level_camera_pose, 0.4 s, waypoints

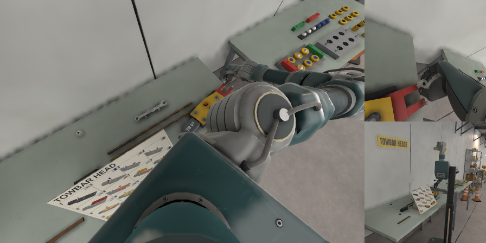R 264 647 519, -2 100 3, -3 -3 100, 17, tips 16 30 124, 23 62 125, 7 61 125, -11 43 56, -22 42 51. Base. Head -49 69. Camera 728, 0 93 36, 100 0 0
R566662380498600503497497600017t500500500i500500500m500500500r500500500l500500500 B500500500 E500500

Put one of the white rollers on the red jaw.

R566665380498600502497497600001t502522493i498487495m500490495l501500500
